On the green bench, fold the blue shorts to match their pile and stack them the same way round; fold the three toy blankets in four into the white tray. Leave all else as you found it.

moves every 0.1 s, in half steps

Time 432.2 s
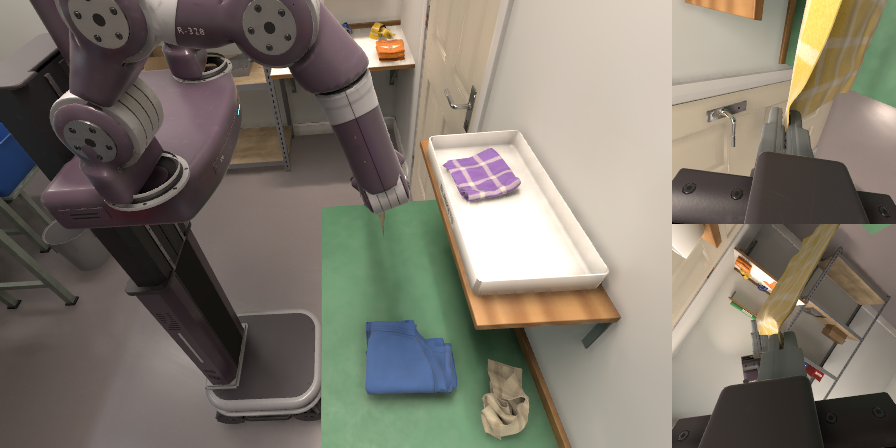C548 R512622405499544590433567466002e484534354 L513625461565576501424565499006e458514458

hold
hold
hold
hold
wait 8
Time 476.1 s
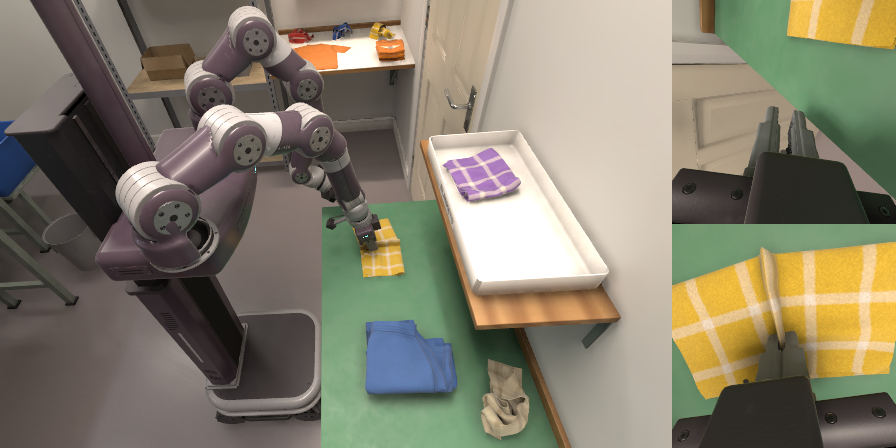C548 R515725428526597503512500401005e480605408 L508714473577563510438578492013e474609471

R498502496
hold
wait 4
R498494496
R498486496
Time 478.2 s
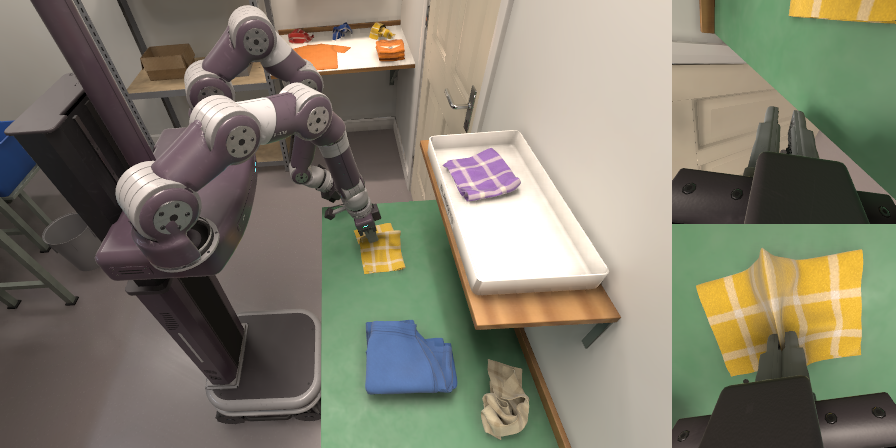C548 R515714428526597503512500401005e480594408 L508714473577563510438578492013e474609470

R499480497e502482501 L498478499e500480500
R498466499e500470500 L497466498e500468500
R497454498e500458500 L498456496e500458500
R497444498e500446500 L499444497e500446500
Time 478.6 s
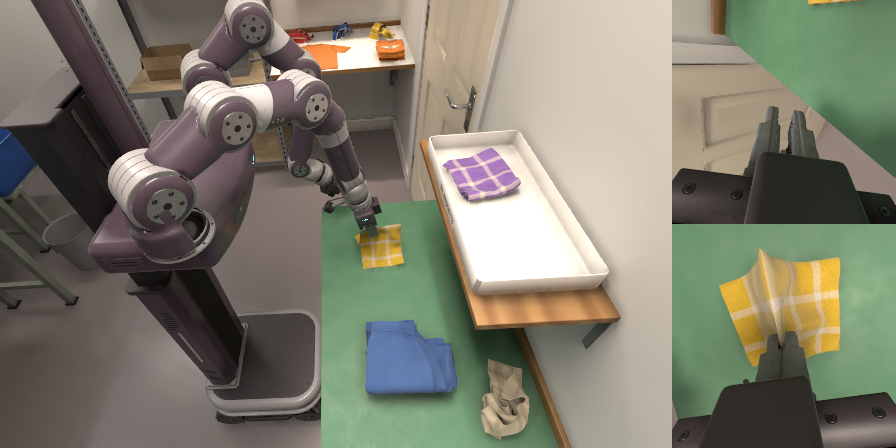C548 R515707428526597503512500401005e480588408 L508706473577563510438578492013e473603470

R498446496e500448500 L498444499e502446501
R499448497e500452500 L498448499e502450501
R498454499e502456501 L498454499e500456500
R498452499e502454501 L499452497e500454500
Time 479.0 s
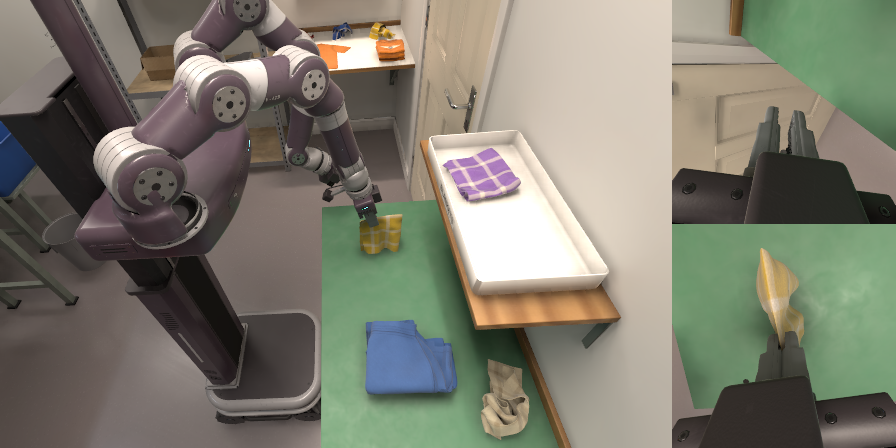C548 R515696428526597503512500401005e480577408 L508696473577563510438578492013e473592470

R497454498e500456500 L498454499e500456500
R498454496e500456500 L498454499e500456500
R498456496e500458500 L497454498e500456500
R498454499e500456500 L499452497e500456500
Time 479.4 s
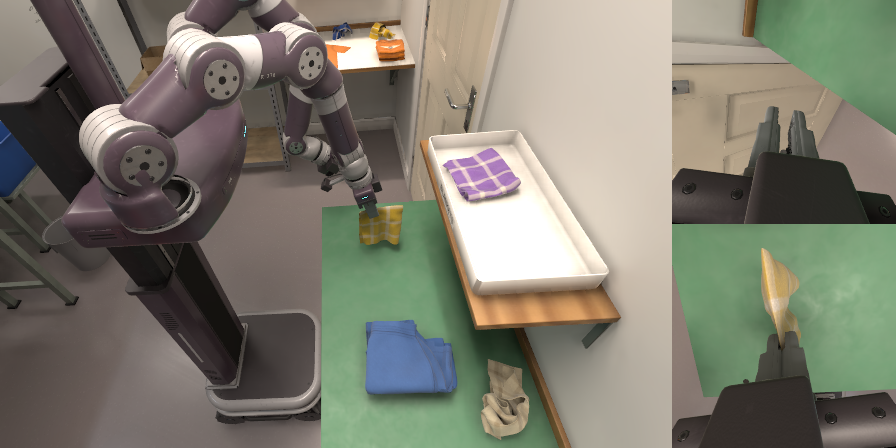C548 R515687428526597503512500401005e480568408 L508686473577563510438578492013e473583470

R498456499e502458501 L499456497e500458500
R497458498e502458501 L498458499e500460500
R498460496e500462500 L498460499e502462501
R498466496e500468500 L498466499e501468498
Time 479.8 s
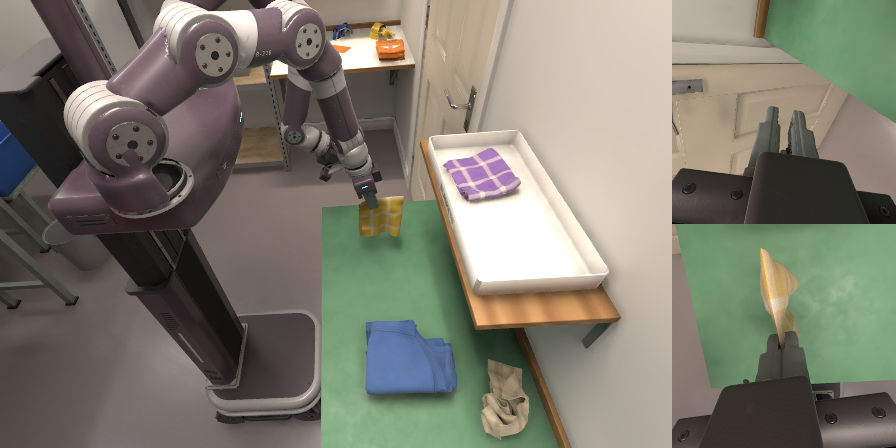C548 R515679428526597503512500401005e480559408 L508678473577563510438578492013e473574470

R499478497e501480503 L498478496e499480497
hold
R497498498
hold
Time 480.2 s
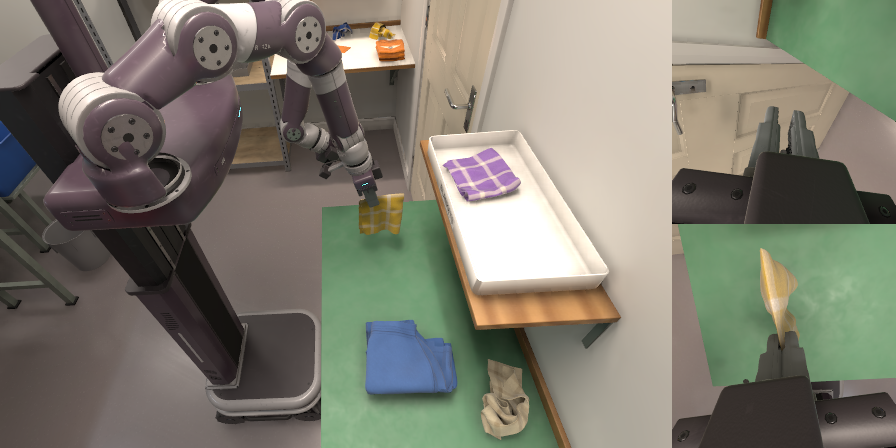C548 R515677428526597503512500401005e480557408 L508676473577563510438578492013e473572470

hold
hold
hold
hold
L498498499
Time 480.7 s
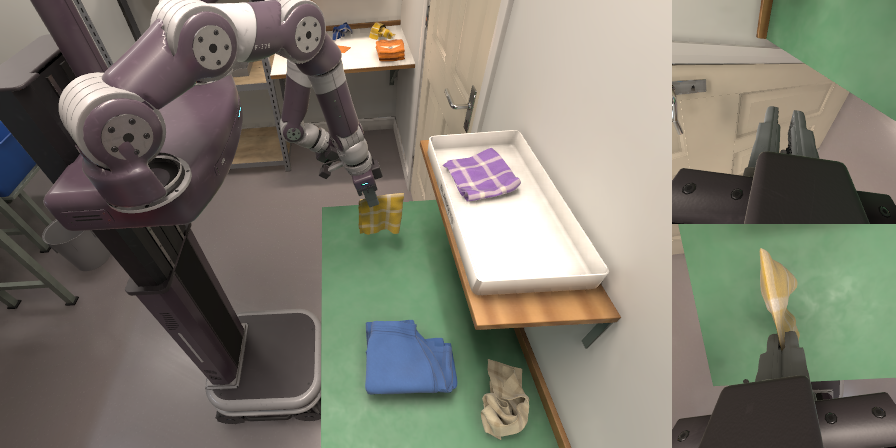C548 R515677428526597503512500401005e480557408 L508676473577563510438578492013e473572470

R498488487
R498466468498502499500
R498448452497502498500
R498442445494502499500
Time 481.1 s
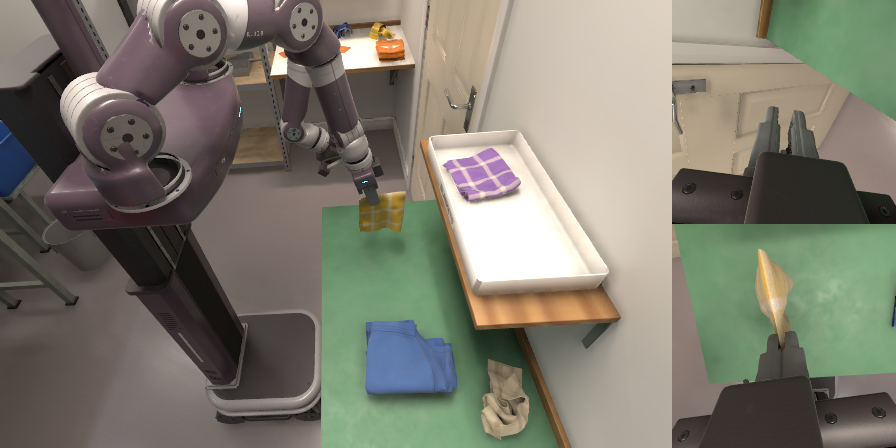C548 R515670422527596502511499401005e479551405 L508676473577563510438578492013e473572470

R498442445494504499500
R497442447496504500500
R498442448496504500500
R498442448496502500500
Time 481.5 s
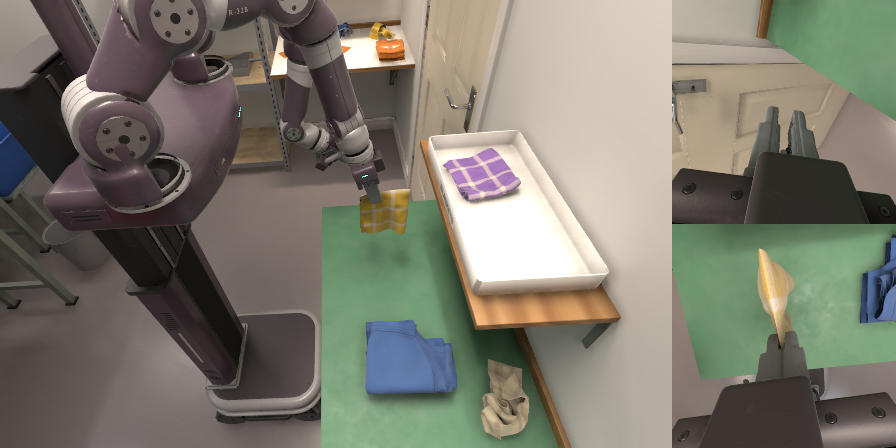C548 R515658411527596498508496400005e478539398 L508676473577563510438578492013e473572470

R498440448494504499500
R497440450
R500438453496504500500
R499436455496502500500
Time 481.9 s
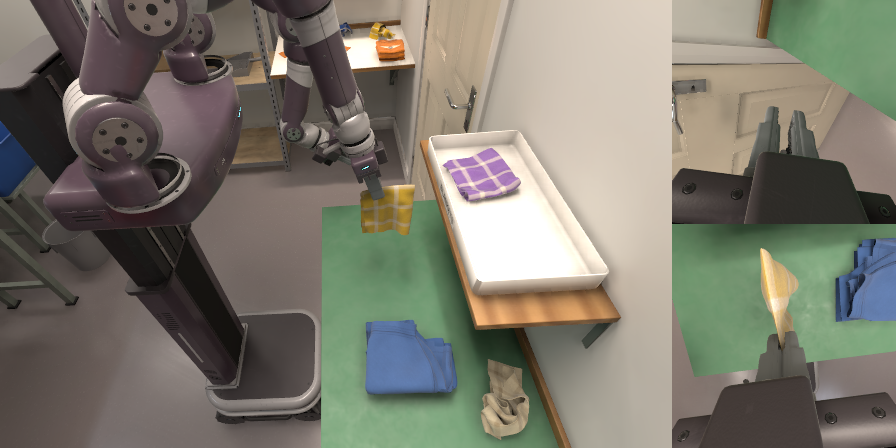C548 R516645402528596495506493400005e477527392 L508676473577563510438578492013e473572470

R499432455494502499500
R498430457494504499500
R498426460
R498426460496502500500
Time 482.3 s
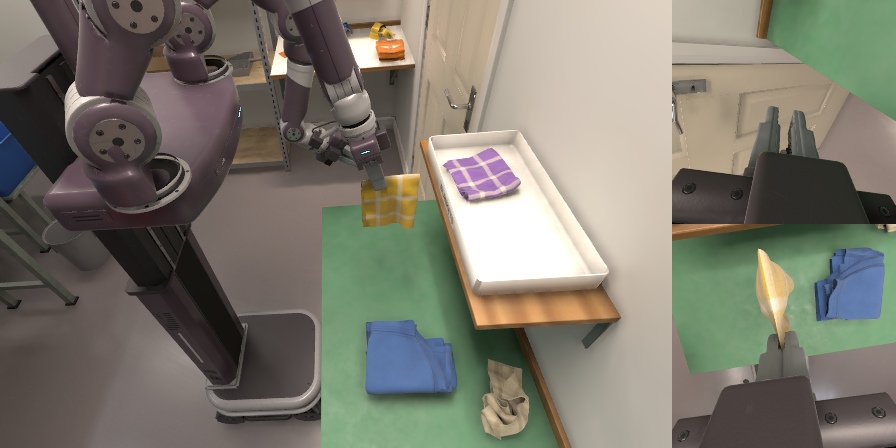C548 R516631394529596492505491401005e473514385 L508676473577563510438578492013e473572470

R498424460496502500500
R500426461496504500500
R499426462496504500500
R499428462494502499500
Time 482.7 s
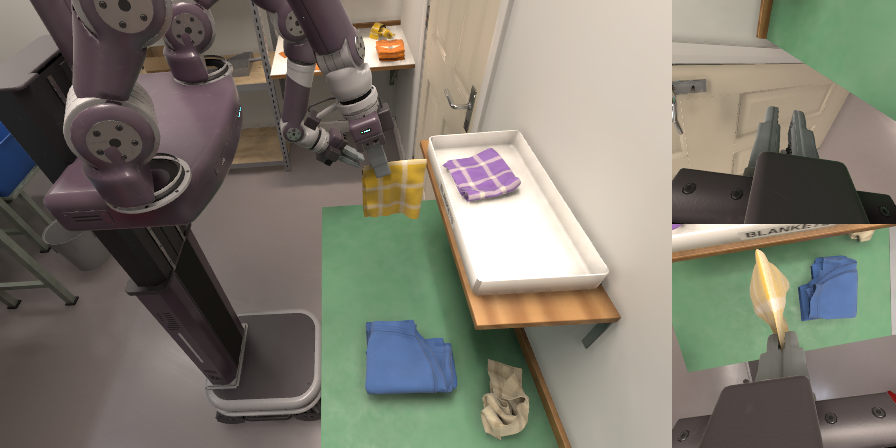C548 R516617387529595490503488401005e467502378 L508676473577563510438578492013e473572470

R500432461494502499500
R500436461496504500500
R501440459496504500500
R502446457
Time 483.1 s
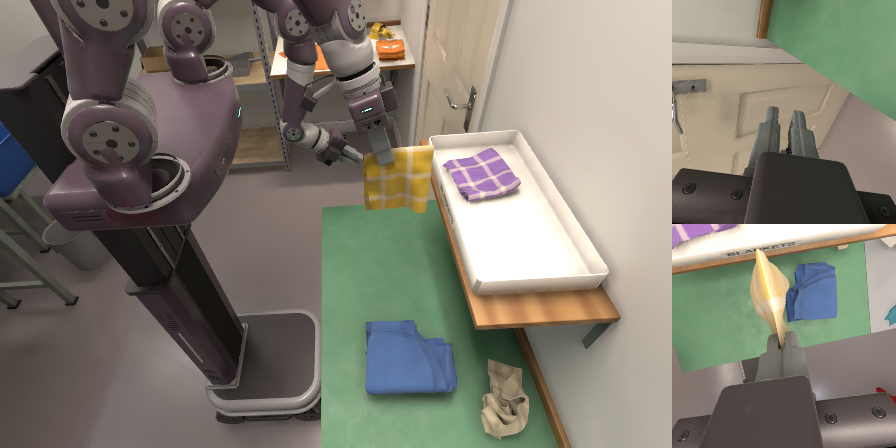C548 R517603378529595486501485401005e459495372 L508676473577563510438578492013e473572470

R505452456496502500500
R509458454494504499500
R520462451495504497500
R533466448495504497500
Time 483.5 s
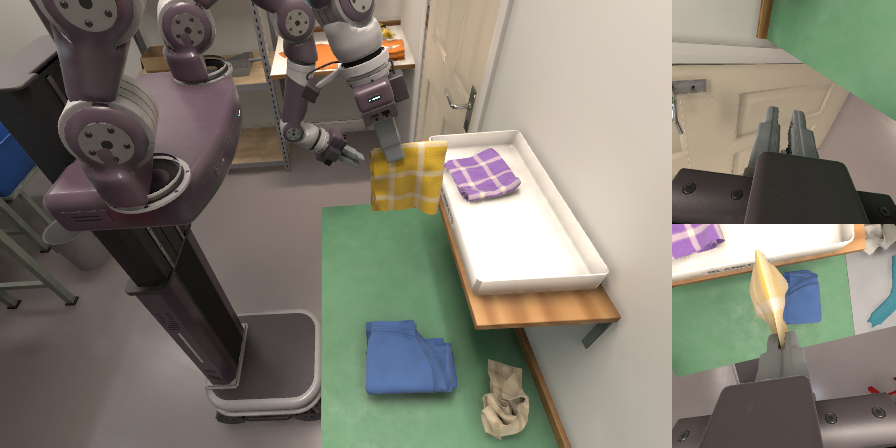C548 R520595369530594483499483402005e454492367 L508676473577563510438578492013e473572470

R546468446494504499500
R557472448494502499500
R561478448495502497500
R562484451495504497500
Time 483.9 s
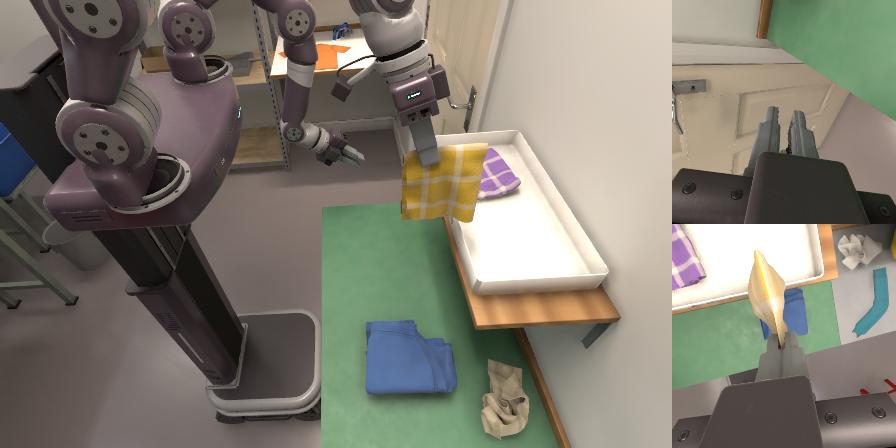C548 R532590358530593480497480402005e459493363 L508676473577563510438578492013e473572470

R562492455
R565498457495502497500
R568500459495502497500
R571502463497502498500
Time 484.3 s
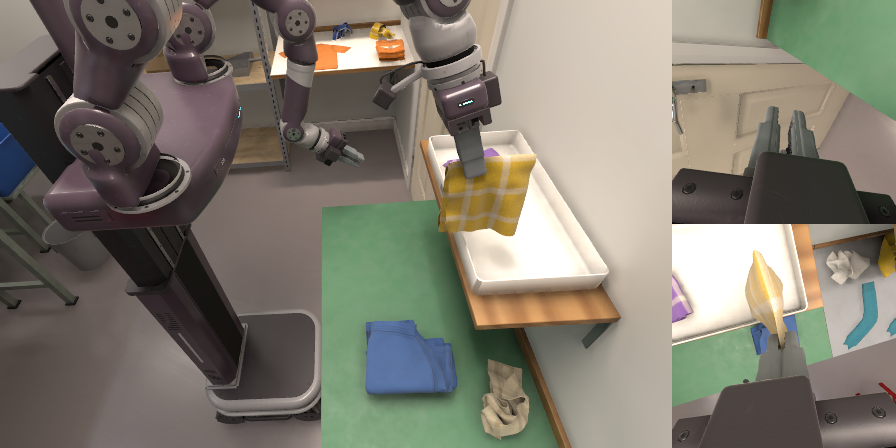C548 R544590351530593477496478403005e468499361 L508676473577563510438578492013e473572470

R570504467497502498500
R567506470497502498500
R559512475497502498500
R551522484497502498500
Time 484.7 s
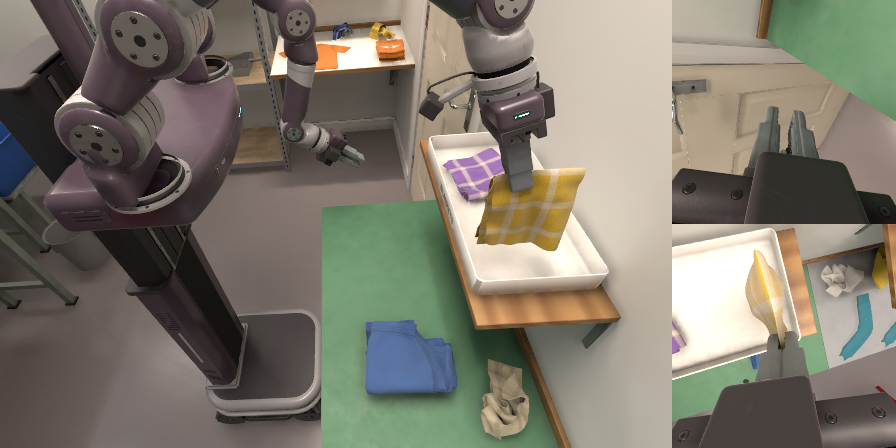C548 R560592344529592475494476403005e478507358 L508676473577563510438578492013e473572470

R543538491496502500500
R536560494
R526560495497500501500
R513536498
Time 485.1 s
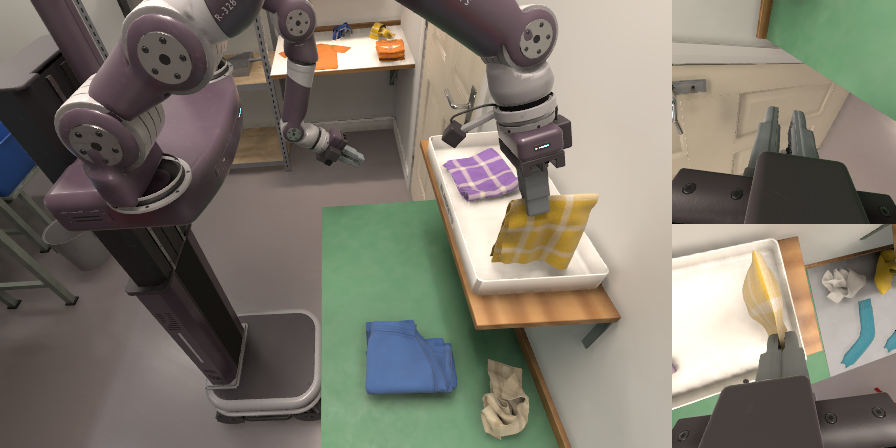C548 R566602343528592473494474404005e487518358 L508676473577563510438578492013e473572470

hold
hold
hold
hold
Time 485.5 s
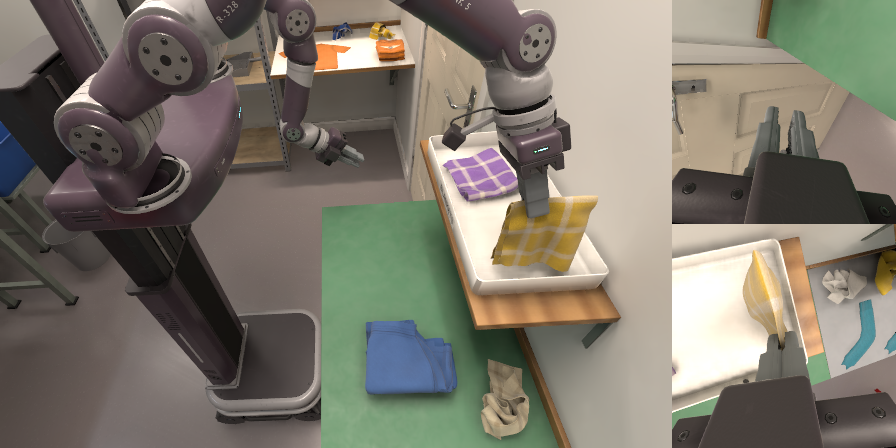C548 R567603343529592473494474404005e488518358 L508676473577563510438578492013e473572470

R498500499
hold
hold
hold
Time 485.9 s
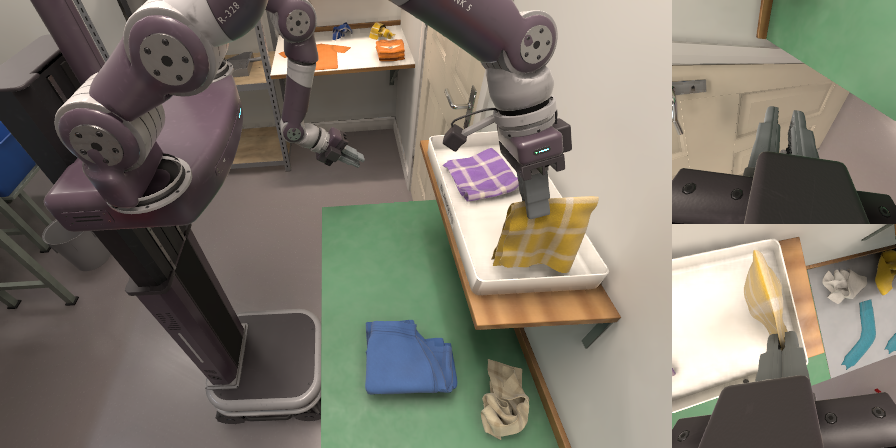C548 R567603343528592473494474404005e488519358 L508676473577563510438578492013e473572470

hold
hold
hold
hold
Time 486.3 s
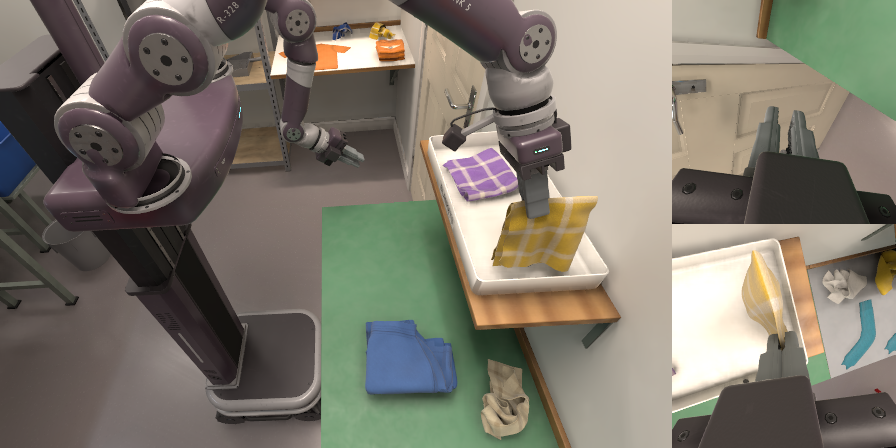C548 R567603343529592473494474404005e488519358 L508676473577563510438578492013e473572470

hold
hold
R497510501498502499500
R497524501496502500500
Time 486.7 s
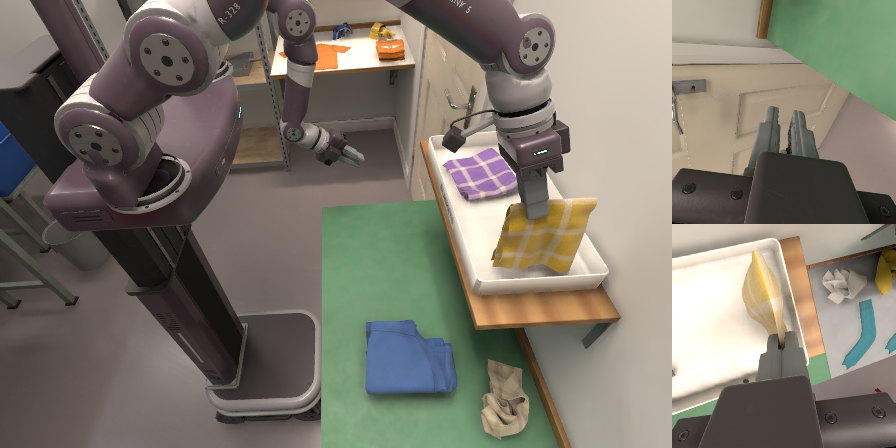C548 R567605343528592472493473404005e488519358 L508676473577563510438578492013e473572470

R498530503494502499500
R498528508494502499500
R497526512496502500500
R496524514496502500500
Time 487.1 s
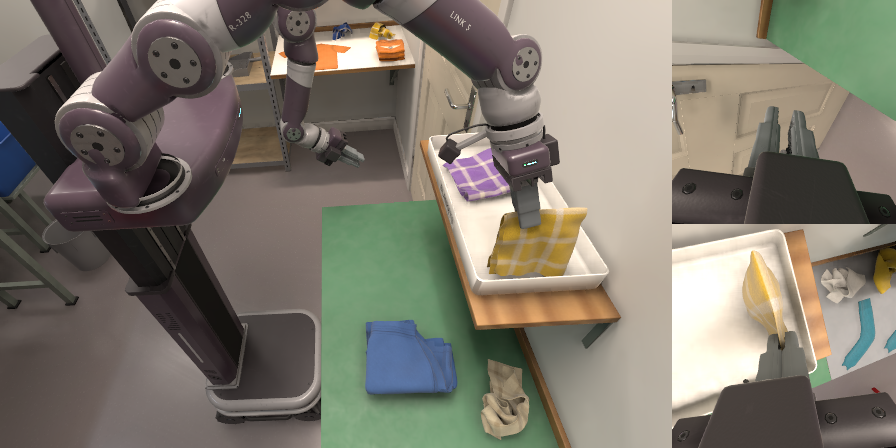C548 R567611345528591468492469405005e490522360 L508676473577563510438578492013e473572470

R497522517496502500500
R496522519494502499500
R497520521494502499500
R497520521
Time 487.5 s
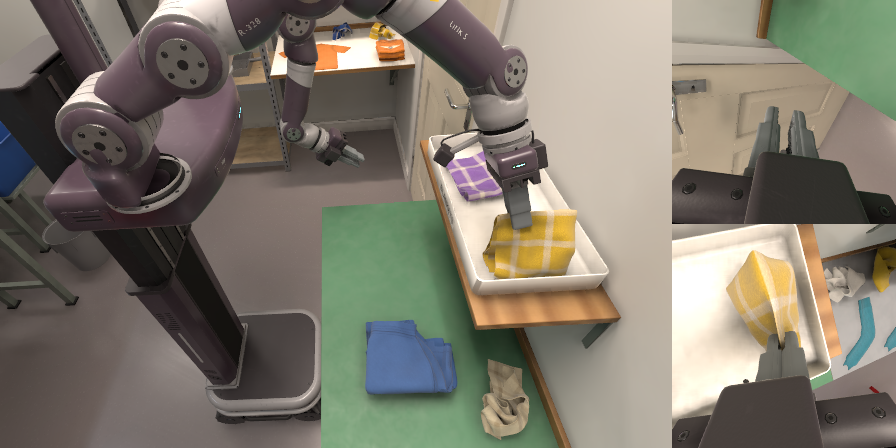C548 R567616349528589465491466407005e492526364 L508676473577563510438578492013e473572470

R498518522497502498500
R497518521495502497500
R496518523494502499500
R496518523494500499500
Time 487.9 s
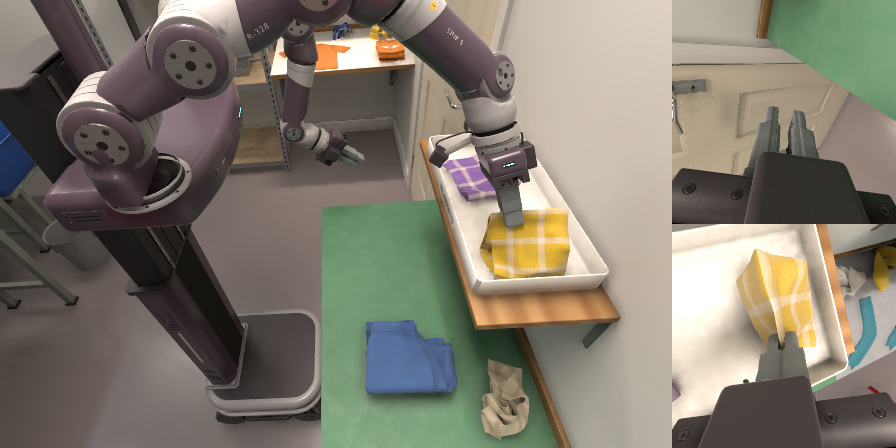C548 R567620353528588462489463408005e493529368 L508676473577563510438578492013e473572470

R498520522
R497520521497502498500
R497520521497502498500
R497518521495502497500
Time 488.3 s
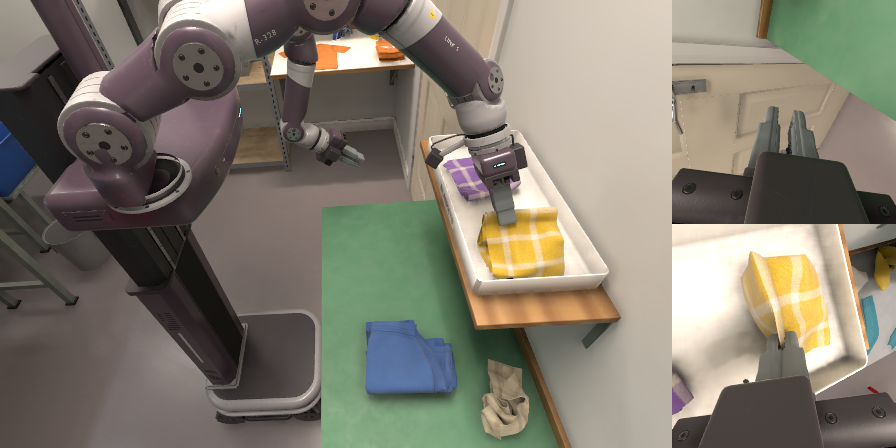C548 R567625358529586458488460409005e494533371 L508676473577563510438578492013e473572470

R497520521
R497520521496502500500
R498520520496502500500
R498520520
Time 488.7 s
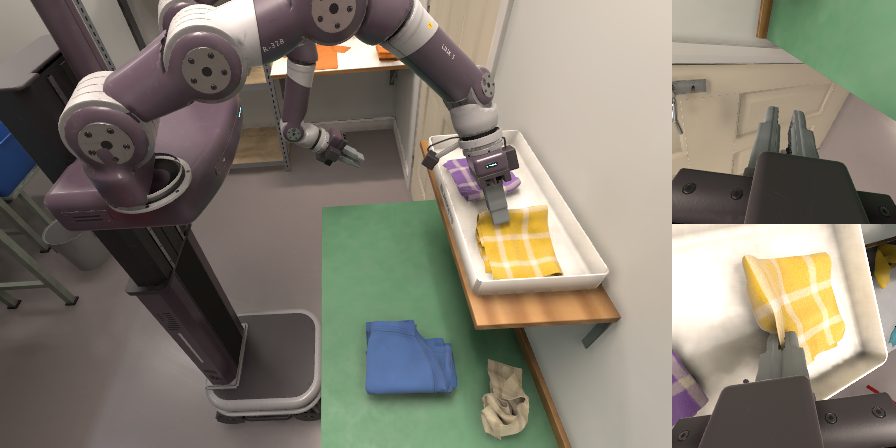C548 R567629363529585455487457411005e496537375 L508676473577563510438578492013e473572470

R498520522497500498500
R498520520497500498500
R497512510
R496502502498500499500
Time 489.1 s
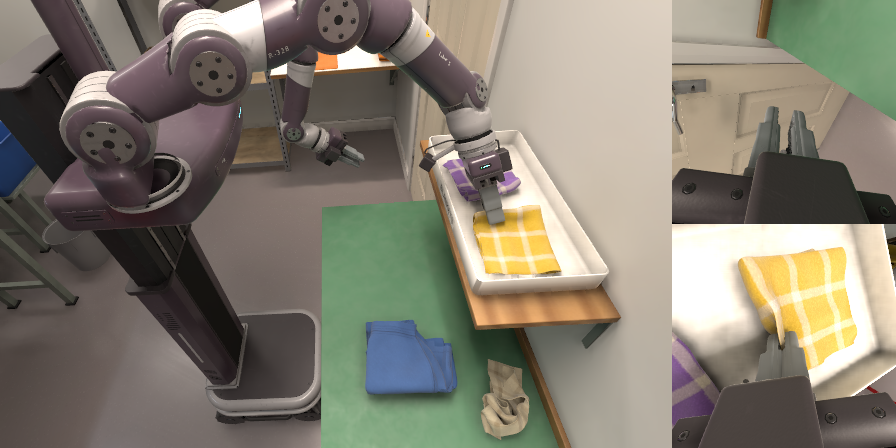C548 R567633366530584454486456411005e496542378 L508676473577563510438578492013e473572470

hold
R497498498
hold
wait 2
R498502508497502498500
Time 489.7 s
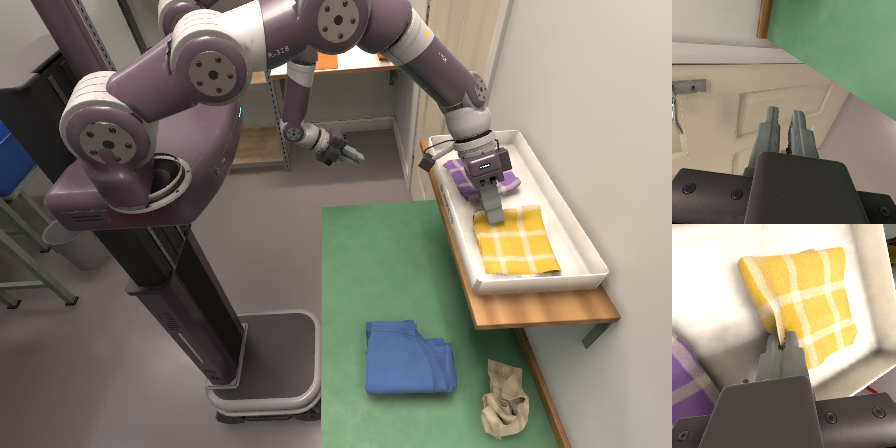C548 R566633366530583453486455412005e496542379 L508676473577563510438578492013e473572470

R498506515493502496510
R497506517495502497507
R496500514498502499510
R497496510
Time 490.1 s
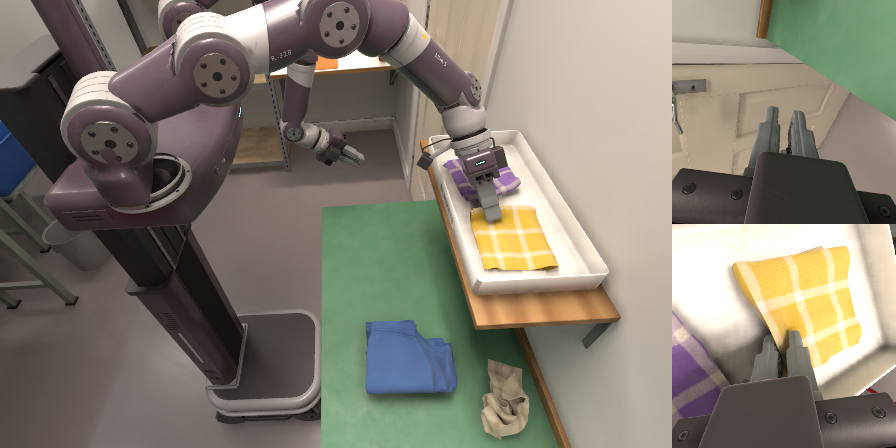C548 R566634370530581450484453413016e496544382 L508676473577563510438578492013e473572470

R498494508
R498492511
R497490517
R497484521
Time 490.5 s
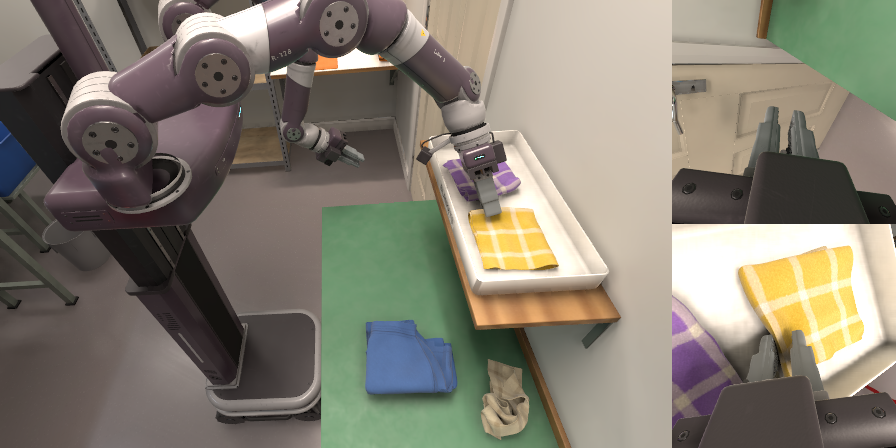C548 R566633372530581450484453413017e496544383 L508676473577563510438578492013e473572470

R496478523
R494470518504498498500
R490462513509496496500
R484444504516494496500
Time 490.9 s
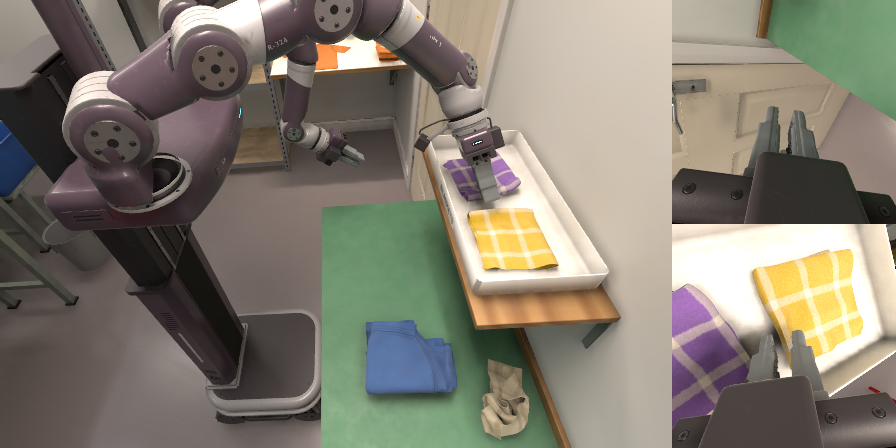C548 R566627377532582453485456412017e494539384 L508676473577563510438578492013e473572470

R480434498521492496500
R484452495515494498500
hold
hold
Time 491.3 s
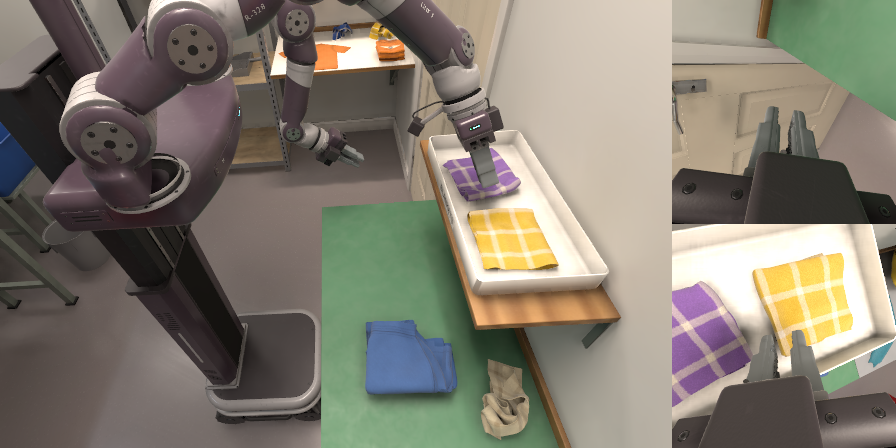C548 R563618377536586463487465407017e489527381 L508676473577563510438578492013e473572470

hold
R498498499
hold
R495496497
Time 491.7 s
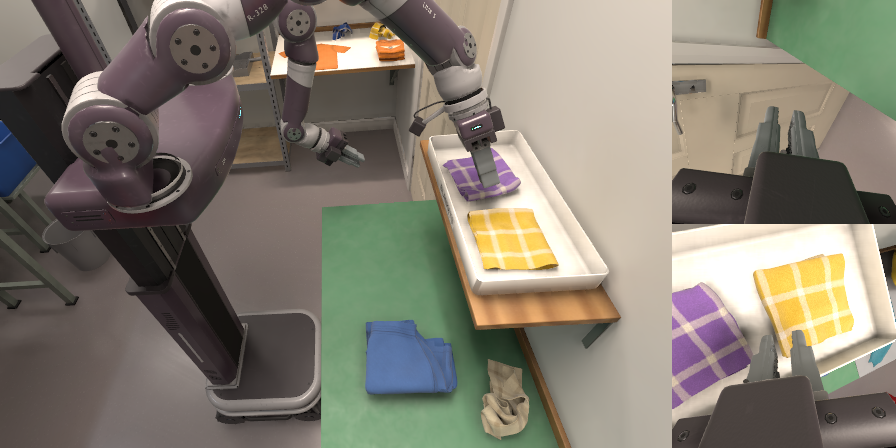C548 R563618377535586463487465407017e489527380 L508676473577563510438578492013e473572470

hold
hold
hold
R487484499504500498503 L502462501492494502503
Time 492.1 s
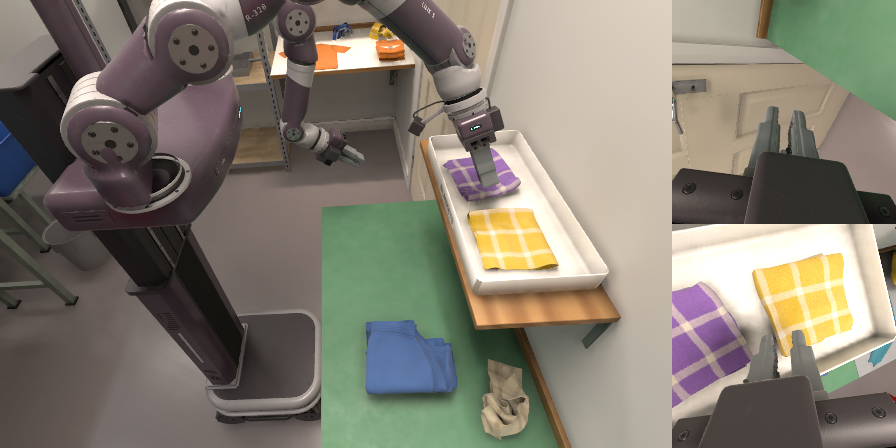C548 R563618377535586463487465407017e489527380 L508676473577563510438578492013e473572470

R474470501509502493506 L504426505484490504506
R464462502511502493500 L503408507478488506500
R460466502510502494500 L503410507478486506503
R460468502510502494500 L508410507478486506500
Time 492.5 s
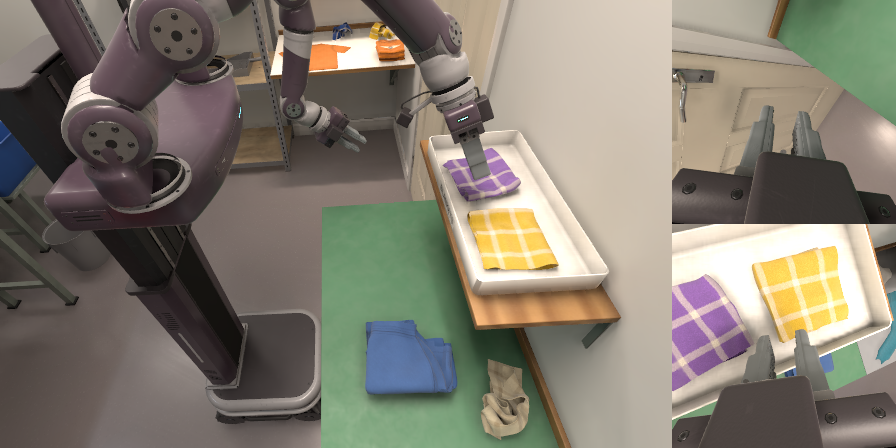C548 R557612377539586468485472405023e484518379 L509660474574567508436573477022e472553472

R460474504510502494504 L510410506478486506503
R457480505512502495500 L510410506480488507500
R456482504510504494503 L510412506480486507500
R453486505510506492500 L510412506478486506500
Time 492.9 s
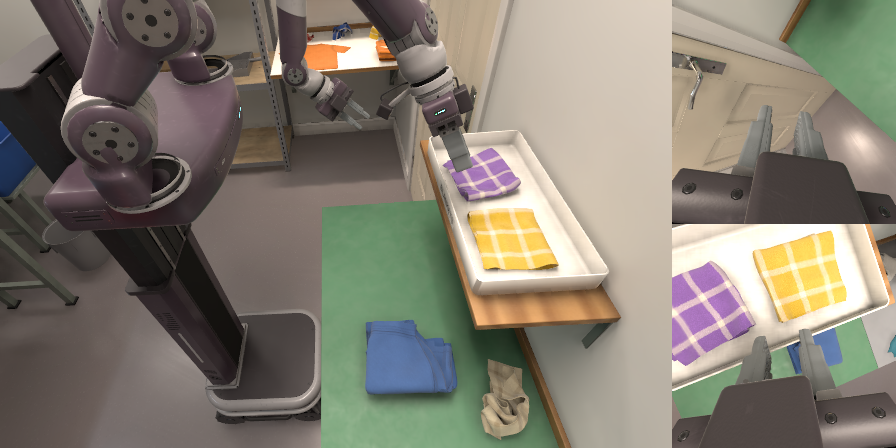C548 R549607378542587474482480404030e476509377 L511642476570571505436566460025e467532472

R449488507510510487504 L511410504477486507505
R447490511511512486500 L513410505477484507500
R444492511509514485503 L515410506479484508503
R442494512509516485500 L518412506479484508500
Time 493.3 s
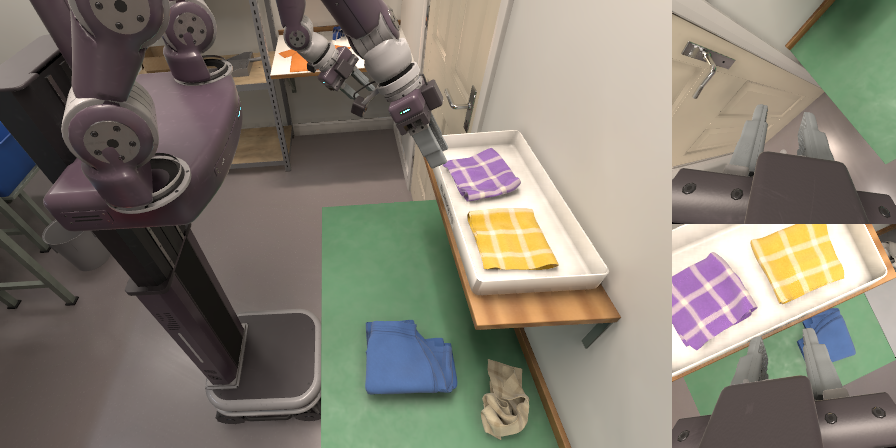C548 R540605380548584476475487404037e468504377 L514627477567574501438556445033e459514469

R440494515509516485503 L519412507477484507503
R437494516509516485500 L519412507477484507500
R439496517509514485500 L518418506480486507500
R459498511506508490500 L512448503488490505500
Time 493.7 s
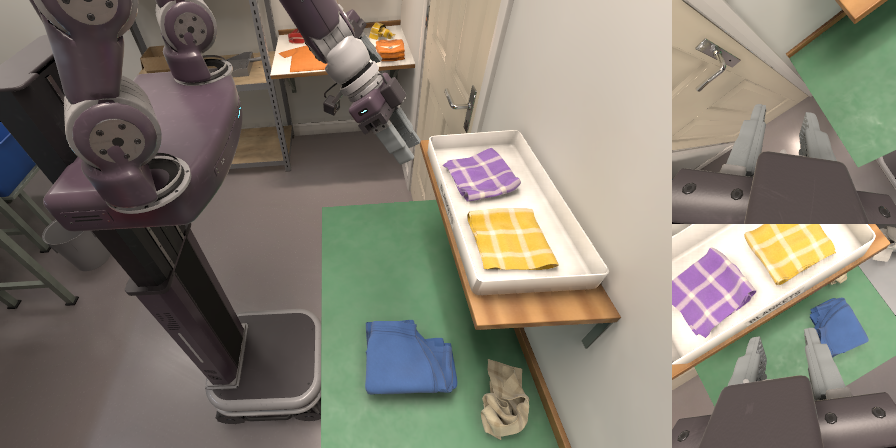C548 R526604384556579476462498407040e459501379 L518607478562578496443542429036e453500467

L504478500
R498500496502502501500
hold
hold
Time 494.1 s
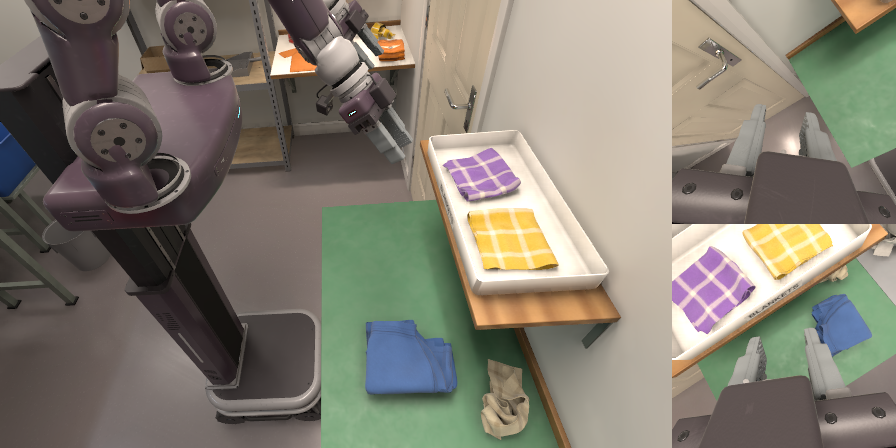C548 R524604385557579476461500408040e458501379 L519604479561579496444540427036e452498467

hold
hold
L495498497
L495498497
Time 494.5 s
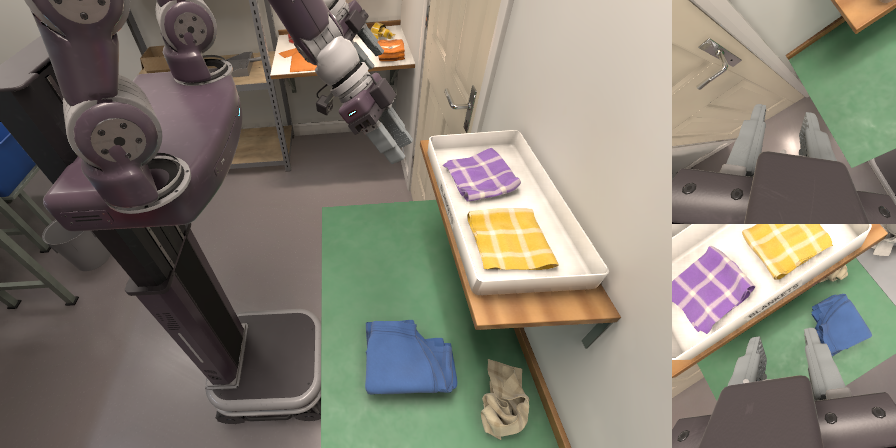C548 R524604385556579476461500408040e458501379 L519604479562579496444540427036e452498467

hold
hold
R496500500
R496502500 L497500498
R497506498e503506502 L497506498e502508501
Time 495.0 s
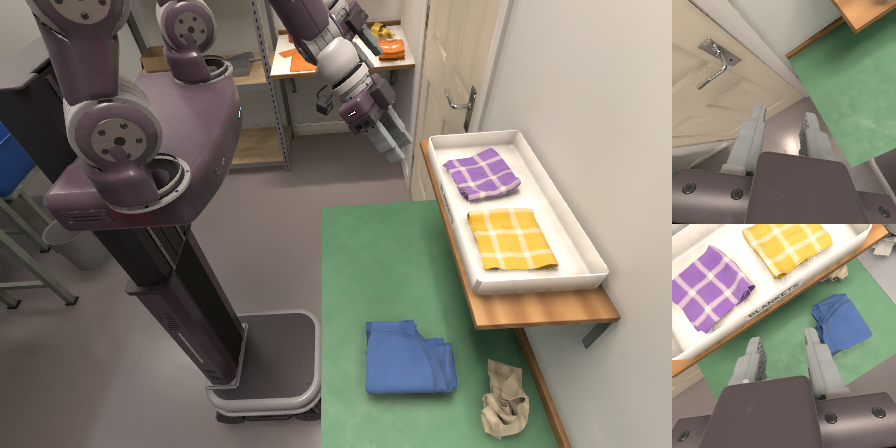C548 R524605385556579476461500408040e458501379 L519605479562579496444540427036e452498467

R497514498e503514502 L497514498e500516500
R497522498e500524500 L498522499e500524500
R498528499e500530500 L498528499e500530500
R498534499e502534501 L498534496e502534501
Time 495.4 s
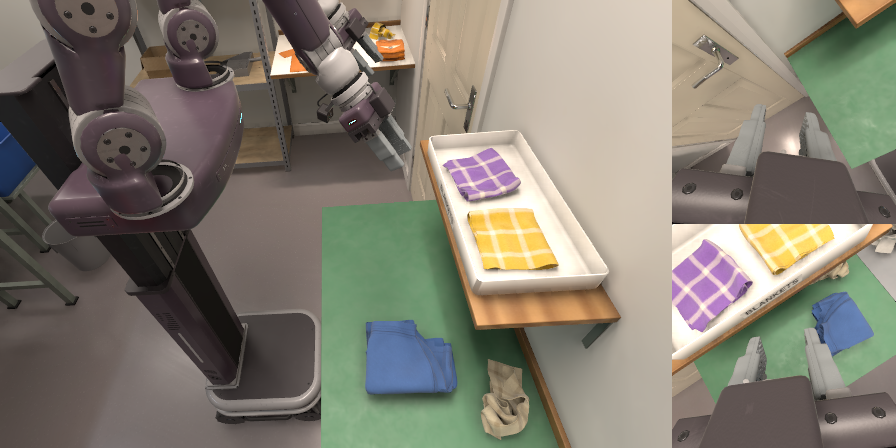C548 R524608385556579476461500408040e458506379 L519608479561579496444540427036e452503467

R497540498e505538503 L498538496e503538502
R497542498e503540502 L498540499e505540503
R497540498e502540501 L498538499e502540501
R498536499e498538499 L497536498e498538499
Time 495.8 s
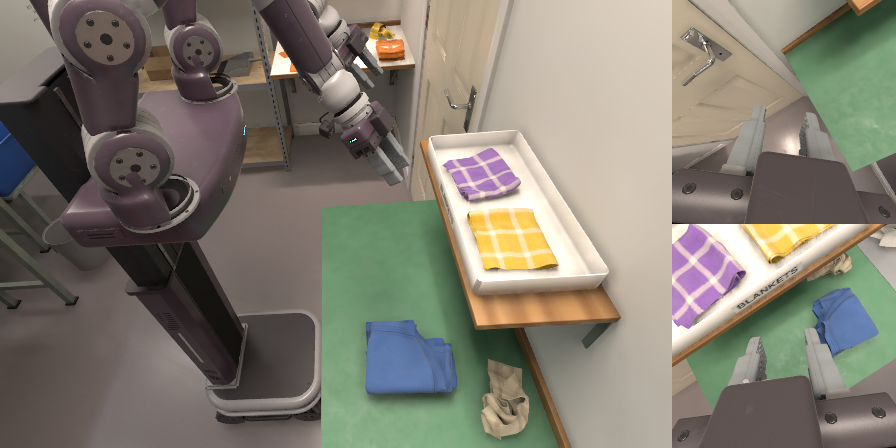C548 R524618385556579476461500408040e459514380 L519618479561579496444540427036e453511467

R497536498e500538500 L497536498e500538500
R497534498e500536500 L497534498e500538500
R498536496e500538500 L498536499e500538500
R499538497e500540500 L498538499e500540500
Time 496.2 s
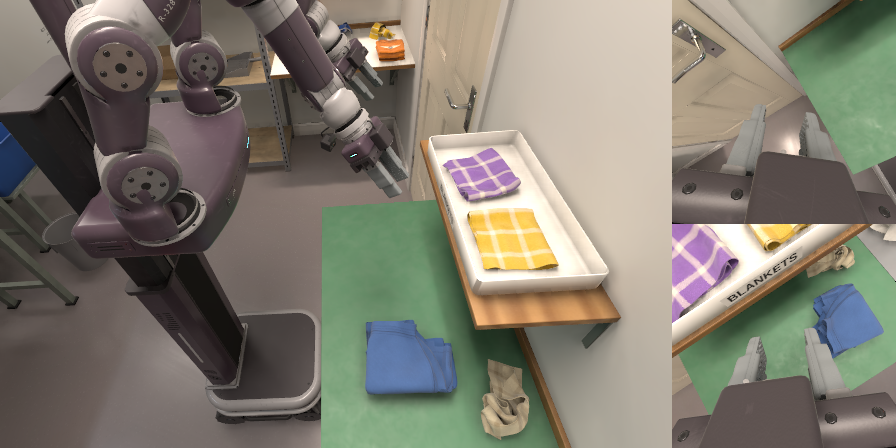C548 R524626385556579476461500408040e459522380 L519626479562579496444540427036e453519467

R498538499e500540500 L497536498e500538500
R498534499e500536500 L497534498e498536499
R497534498e500536500 L497534498e500536500
R497536498e500538500 L497536498e500538500
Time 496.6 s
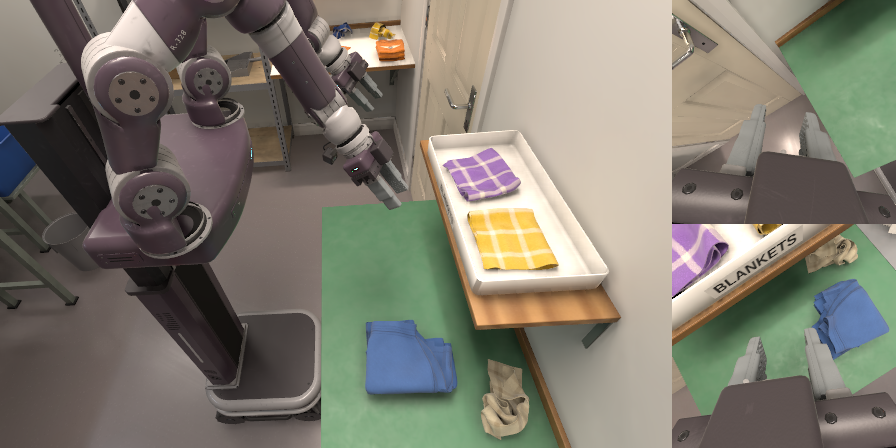C548 R524634385556579476461500408040e459530380 L519634478562579496444540427036e453527467

R497538498e500540500 L498536499e500538500
R498538499e500540500 L498536499e500540500
R498538499e500540500 L498538499e500540500
R498538499e500540500 L497538498e500540500
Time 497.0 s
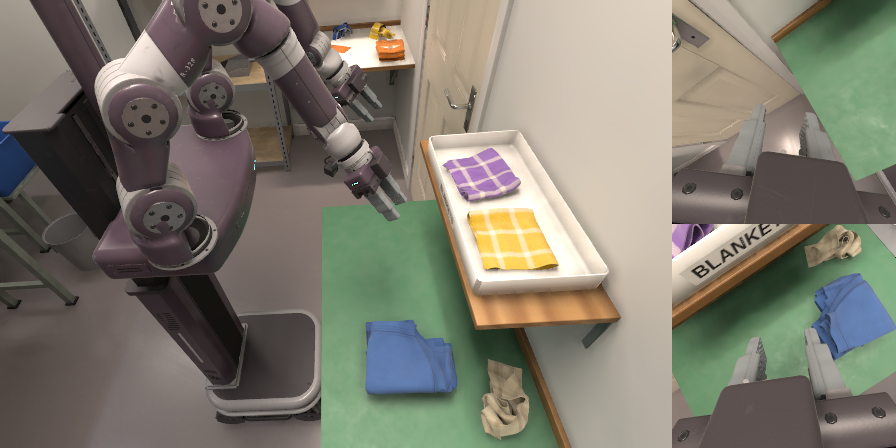C548 R524641385556579476461500408040e459538380 L519641479562579496444540427036e453535467

R497538498e500538500 L497538498e500540500
R497534498e498536499 L497534498e500538500
R497534498e500536500 L498534499e500538500
R498534499e500536500 L498534499e500536500
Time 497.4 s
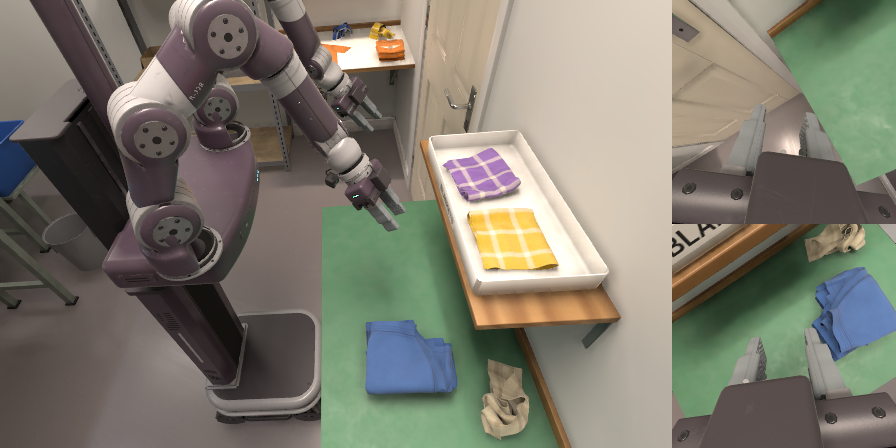C548 R524650385556579476461500408040e459546380 L519650479562579496444540427036e453543467

R498534499e498536499 L498532499e500536500
R497536498e500538500 L497534498e500536500
R497534498e500536500 L497534498e500538500
R498534499e500536500 L499536497e500538500
